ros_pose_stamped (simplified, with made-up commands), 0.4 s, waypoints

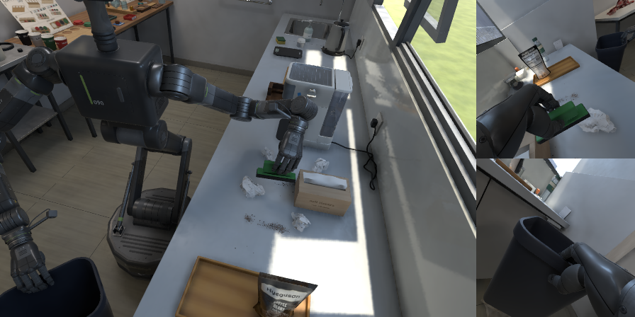R 541 -65 705, 32 34 -88, 60 65 47, 0, tips 15 38 124, 23 53 125, 5 52 125, -12 53 121, -27 61 108. L 129 593 942, 12 -22 -97, -99 4 -14, 12, tips 15 -30 125, 22 -57 125, 4 -57 125, -12 -57 122, -27 -56 110. Base. Camera 797 510 1583, -73 -6 -68, -14 99 7
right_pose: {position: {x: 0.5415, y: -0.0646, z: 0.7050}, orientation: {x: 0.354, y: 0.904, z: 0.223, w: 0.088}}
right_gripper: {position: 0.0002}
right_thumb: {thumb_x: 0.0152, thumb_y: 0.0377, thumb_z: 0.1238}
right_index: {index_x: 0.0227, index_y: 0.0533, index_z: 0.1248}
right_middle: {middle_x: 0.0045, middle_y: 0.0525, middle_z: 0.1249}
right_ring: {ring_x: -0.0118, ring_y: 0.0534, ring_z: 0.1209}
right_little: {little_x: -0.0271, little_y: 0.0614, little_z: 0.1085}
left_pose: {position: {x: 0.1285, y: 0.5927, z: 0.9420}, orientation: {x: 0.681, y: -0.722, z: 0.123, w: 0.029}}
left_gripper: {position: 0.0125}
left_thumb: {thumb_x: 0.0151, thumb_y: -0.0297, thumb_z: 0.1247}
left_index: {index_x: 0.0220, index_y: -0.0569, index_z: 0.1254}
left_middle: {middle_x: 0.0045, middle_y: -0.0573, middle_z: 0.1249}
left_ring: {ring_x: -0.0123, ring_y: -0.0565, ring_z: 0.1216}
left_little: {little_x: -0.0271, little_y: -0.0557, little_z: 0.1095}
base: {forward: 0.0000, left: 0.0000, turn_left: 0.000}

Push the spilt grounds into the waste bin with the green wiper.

right_pose: {position: {x: 0.5415, y: -0.0644, z: 0.7067}, orientation: {x: 0.353, y: 0.902, z: 0.230, w: 0.094}}
right_gripper: {position: 0.0000}
right_thumb: {thumb_x: 0.0181, thumb_y: 0.0728, thumb_z: 0.1050}
right_index: {index_x: 0.0197, index_y: 0.0373, index_z: 0.1178}
right_middle: {middle_x: 0.0045, middle_y: 0.0422, middle_z: 0.1189}
right_ring: {ring_x: -0.0114, ring_y: 0.0492, ring_z: 0.1190}
right_little: {little_x: -0.0269, little_y: 0.0613, little_z: 0.1084}
left_pose: {position: {x: 0.0622, y: 0.6080, z: 0.9148}, orientation: {x: 0.657, y: -0.746, z: 0.079, w: 0.069}}
left_gripper: {position: 0.0001}
left_thumb: {thumb_x: 0.0145, thumb_y: -0.0590, thumb_z: 0.1134}
left_index: {index_x: 0.0200, index_y: -0.0393, index_z: 0.1182}
left_middle: {middle_x: 0.0047, middle_y: -0.0533, middle_z: 0.1230}
left_ring: {ring_x: -0.0117, ring_y: -0.0534, ring_z: 0.1207}
left_little: {little_x: -0.0262, little_y: -0.0536, little_z: 0.1089}
base: {forward: 0.0005, left: 0.0001, turn_left: 0.000}
